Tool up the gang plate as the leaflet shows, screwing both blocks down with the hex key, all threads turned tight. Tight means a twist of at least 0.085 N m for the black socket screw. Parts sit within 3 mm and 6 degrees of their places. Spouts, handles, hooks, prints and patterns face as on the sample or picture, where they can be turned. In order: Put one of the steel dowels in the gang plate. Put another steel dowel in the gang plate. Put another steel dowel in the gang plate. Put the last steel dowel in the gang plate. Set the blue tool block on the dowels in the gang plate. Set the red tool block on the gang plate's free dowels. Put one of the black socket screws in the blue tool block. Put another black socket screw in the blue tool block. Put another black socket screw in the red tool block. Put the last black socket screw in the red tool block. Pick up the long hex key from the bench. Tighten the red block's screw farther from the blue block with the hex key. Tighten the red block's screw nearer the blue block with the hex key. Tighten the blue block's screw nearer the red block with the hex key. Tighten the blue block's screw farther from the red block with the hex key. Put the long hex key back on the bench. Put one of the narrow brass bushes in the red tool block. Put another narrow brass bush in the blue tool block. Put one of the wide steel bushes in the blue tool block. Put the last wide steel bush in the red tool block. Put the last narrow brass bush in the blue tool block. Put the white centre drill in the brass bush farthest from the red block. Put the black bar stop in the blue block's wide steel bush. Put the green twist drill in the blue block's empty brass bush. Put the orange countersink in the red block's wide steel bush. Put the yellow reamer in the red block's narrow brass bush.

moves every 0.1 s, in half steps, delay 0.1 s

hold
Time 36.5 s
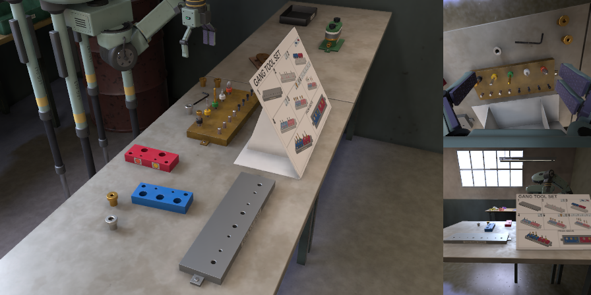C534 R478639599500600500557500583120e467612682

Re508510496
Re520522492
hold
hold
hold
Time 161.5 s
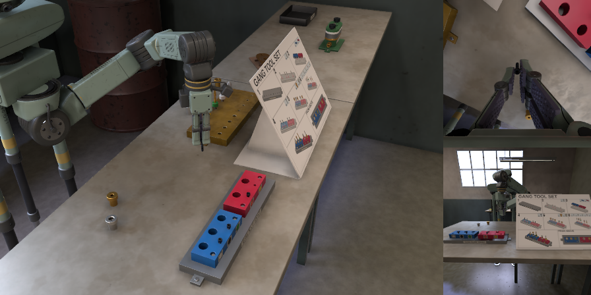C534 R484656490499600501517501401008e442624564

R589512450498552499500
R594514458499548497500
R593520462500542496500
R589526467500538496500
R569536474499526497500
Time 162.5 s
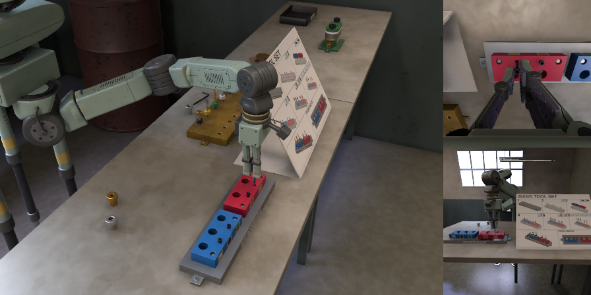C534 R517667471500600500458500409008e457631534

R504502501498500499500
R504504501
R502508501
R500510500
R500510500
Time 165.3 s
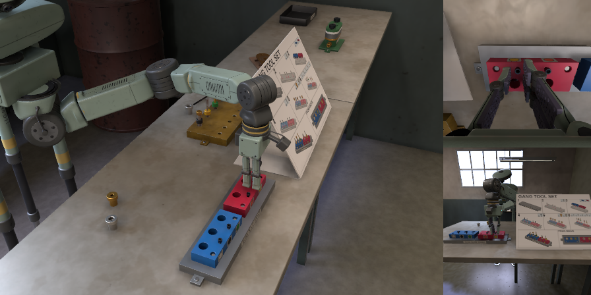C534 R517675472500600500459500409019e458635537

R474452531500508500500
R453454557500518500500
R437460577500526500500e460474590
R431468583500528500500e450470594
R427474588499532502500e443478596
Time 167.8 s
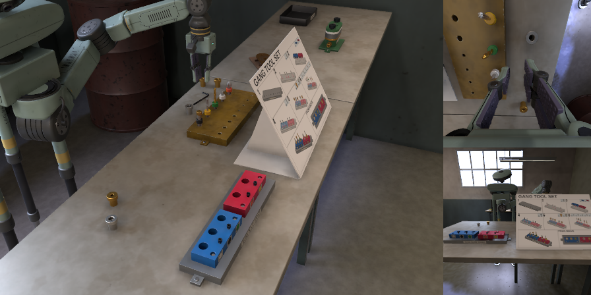C534 R481660596500600500409500542023e395627599

R501570577501528498500e490518509
R501576549503520499500
R502570524503512499500
R502542507502506501500
hold
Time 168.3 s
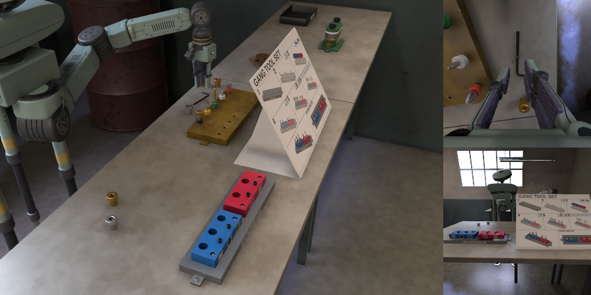C534 R481678614500600500420500560023e393635602

R501500498
hold
R501504498500500500492
R500522496
R500544496
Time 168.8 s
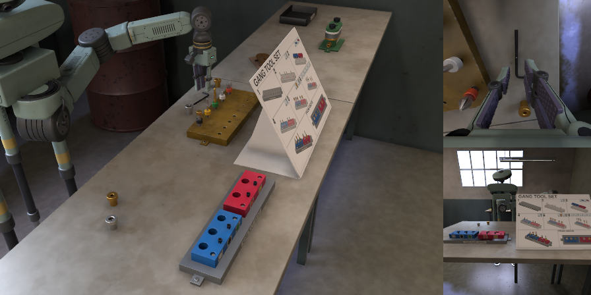C534 R481679613500600500420500560020e393636602

R501548498500498500500
R501538498
R500518500
hold
R500506500
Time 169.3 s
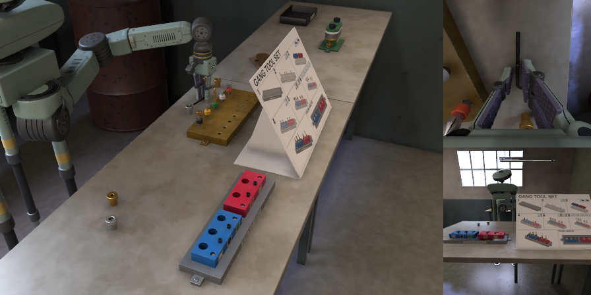C534 R481687613500600500420500560015e392639603

hold
R500506500500500500492
R500506500500500500492
R500506500500500500492
R500506500500500500494
R501504498500500500494
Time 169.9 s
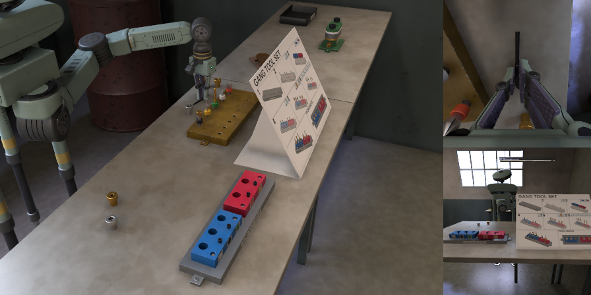C534 R481687613500600500420500560006e392639603

hold
hold
hold
hold
hold
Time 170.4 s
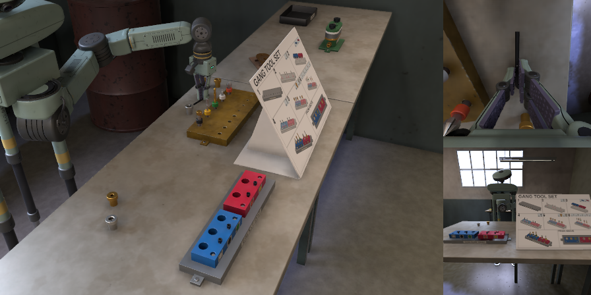C534 R481687613500600500420500560005e392639603

R500482496
R499458487500496500500
R493438461500486500500
R486432433500478500500
R483440413500472500500
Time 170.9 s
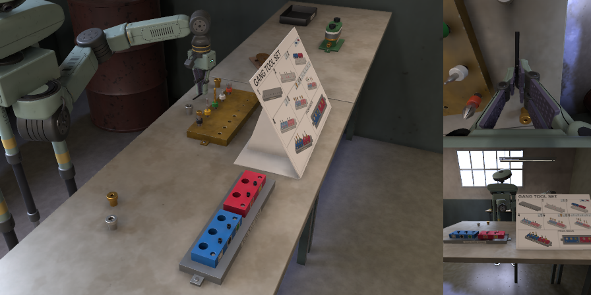C534 R480678607500600500416500554005e392635602

R481450401498468499500
R484462394497466501500
R487468391497464501500
R492474388497460501500
R498476390497460501500e528488489
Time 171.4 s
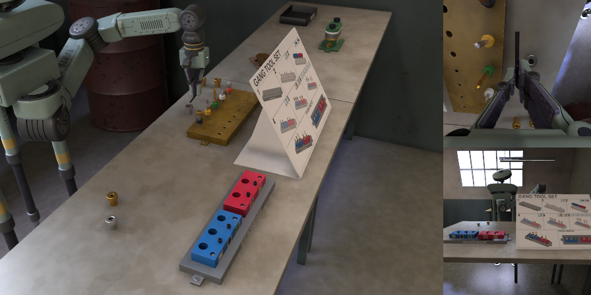C534 R476667581501600501404500527005e389625600

R506480387497458501500e541492487
R512484387500456500500e551494485
R514486388500456500500e559492479
R516490387498456499500e561488474
R520492390498456499500e566496471
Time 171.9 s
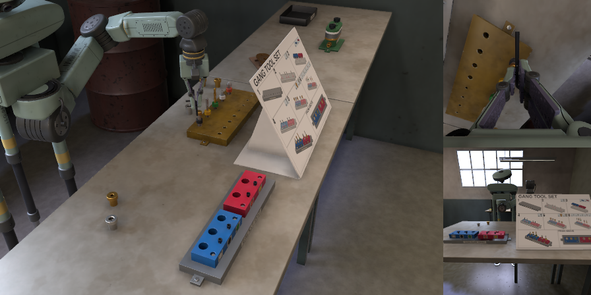C534 R478662551500600501401500488005e400622595

R520492388498454499500e573496465
R522494389498454499500e579504461
R525496392498454499500e576494451
R528498391498456499500e568480442
R531500392500458500500e565476434
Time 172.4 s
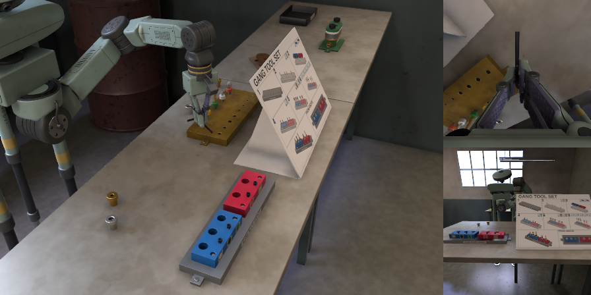C534 R484661518500600500416500445005e423619581

R535502394500458500500e574498432
R541508396499460497500e573506429
R545512397499462497500e566502424
R548514398499464497500e558494417
R551518402498466499500
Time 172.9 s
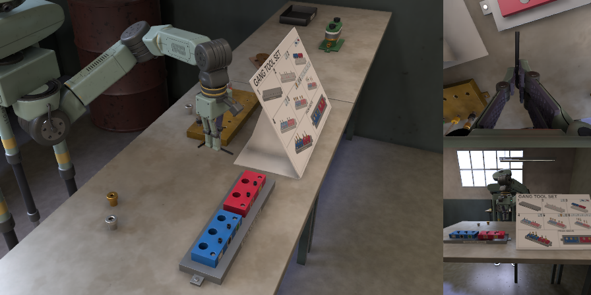C534 R495663490500600500441500419005e441618561

R553524404498468499500
R547534413499474497500
R538544431501482498500
R524546460501490498500
R511540487499496497500
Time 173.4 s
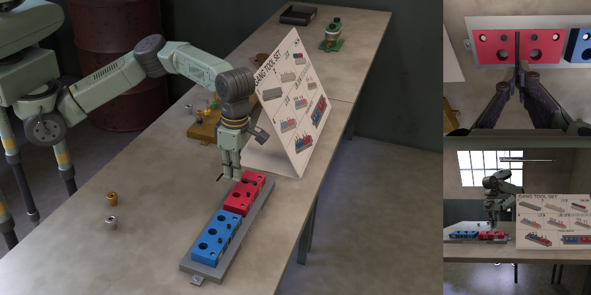C534 R505671471499600501458500409005e451620543

R504524501
R501510503
hold
hold
R499500502500500500510
R500500500500500500507
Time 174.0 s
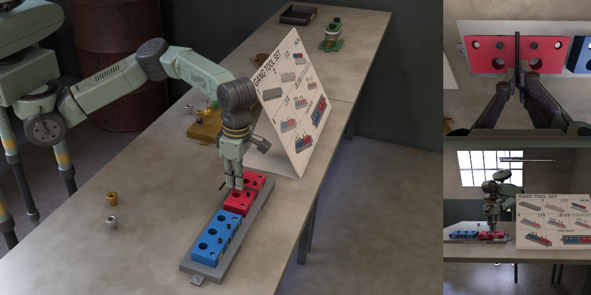C534 R506675470500600500459500409005e452623543

hold
R500500500
hold
hold
hold
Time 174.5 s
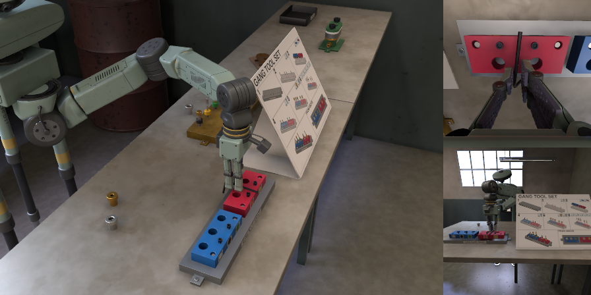C534 R506675470500600500459500409013e452623543

hold
hold
hold
hold
hold
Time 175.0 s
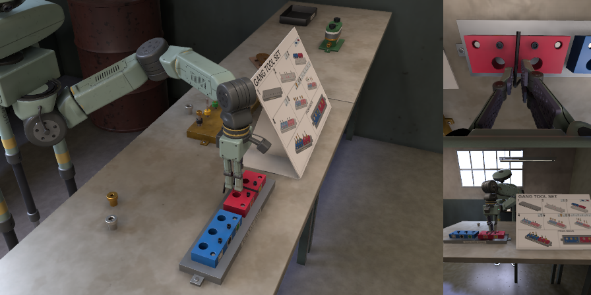C534 R506675470500600500459500409013e452623543

hold
hold
hold
hold
R489498507500504500507
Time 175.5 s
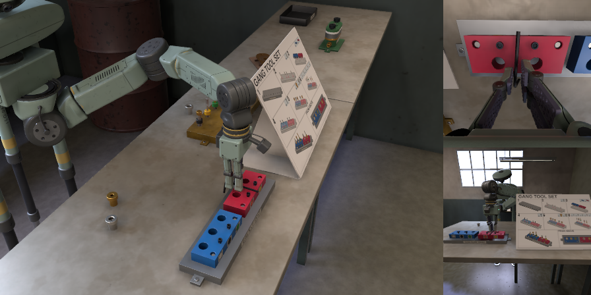C534 R506675470500600500459500409013e452623543

R475496514500508500500
R470498519
R473500516e495510526
R482502508e502520518
R494504504e506520507
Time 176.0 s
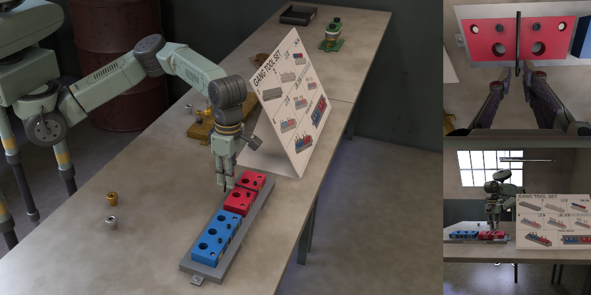C534 R500675473501600500456500410020e450622548

R500510500e506516500
R501514498
R500512500
hold
hold
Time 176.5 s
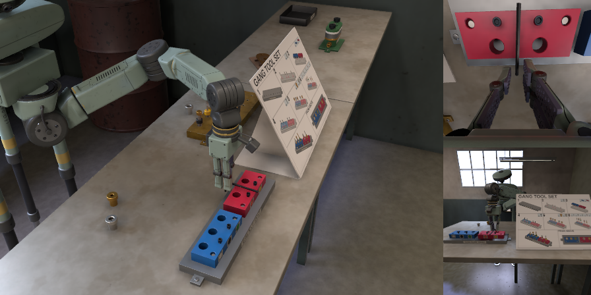C534 R500677474500600500456500410020e451626550

hold
R501500498500500500480
hold
R500500500
hold
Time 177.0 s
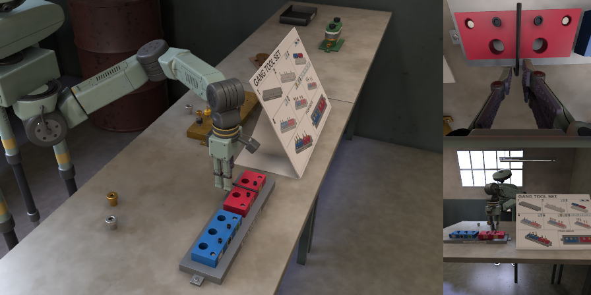C534 R500677474500600500456500410014e451626549

hold
hold
hold
hold
hold
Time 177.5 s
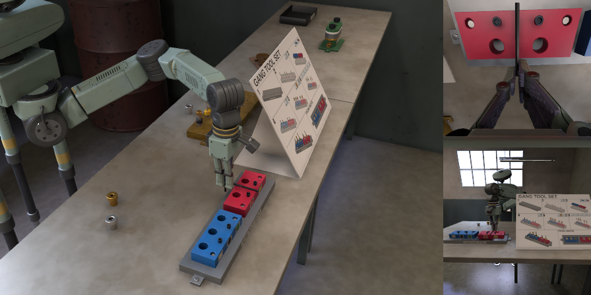C534 R500677474500600500456500410004e451626549

hold
R500484500
R500468500
R500460500
R500458500500498500500
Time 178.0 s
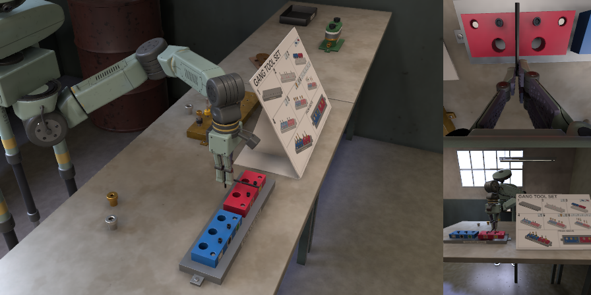C534 R500672474500600500456500410004e450624549

R504458500500490500500
R513456499500476500500
R527464497500442500500
R537476497500410500500
R542488496500394500500
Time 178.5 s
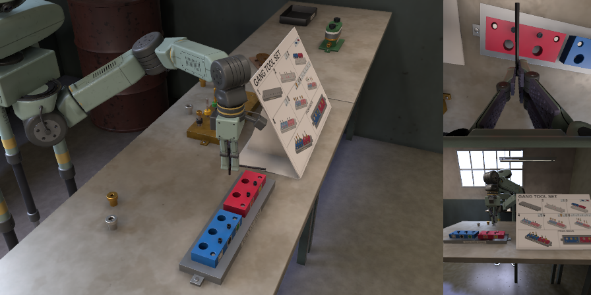C534 R505662473500600500494500400004e450618543

R543494494500392500500e512504468
R544500495500394500500e516514468
R544508495500396500500e514508467
R539522498501416498500
R530532498501444498500
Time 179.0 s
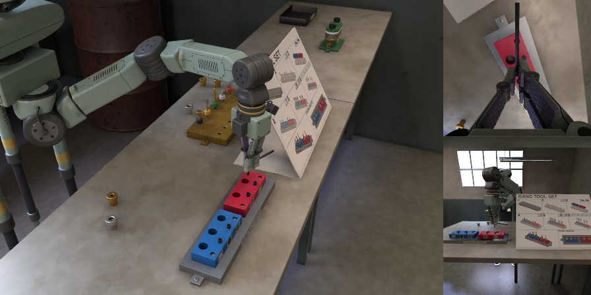C534 R516663472500600500576500435004e453619534

R517526500501472498500
hold
hold
R500498500500500500500
hold
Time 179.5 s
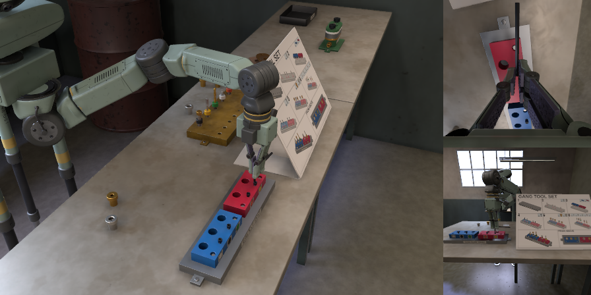C534 R518667472500600500583500445004e454620534

hold
R500504500
R500508500
R500510500
R498508499
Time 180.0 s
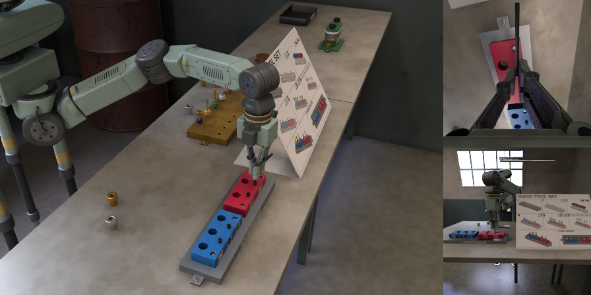C534 R518667472500600500583500445004e454621534

hold
hold
R500508500
R503506499
R502506501
R501506503
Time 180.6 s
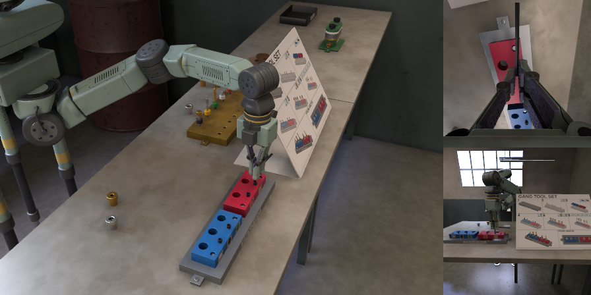C534 R518667472500600500583500445004e454621533

hold
R499506504
R497506501
R496506499
hold
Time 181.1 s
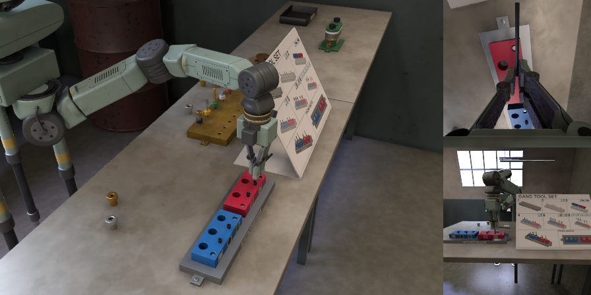C534 R518667472501600500583499445004e454621534

R499506497
R501506498
R503506499
hold
R500506500
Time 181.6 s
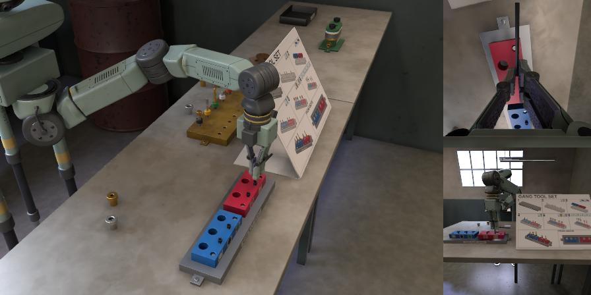C534 R518667472500600500583500445004e454621533

hold
hold
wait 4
R498506499
R499504502
hold
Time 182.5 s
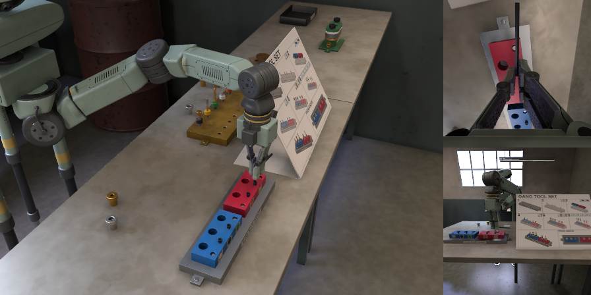C534 R518667472501600500583499445004e454621534

R502506501
hold
hold
R503504499
hold
R501506496
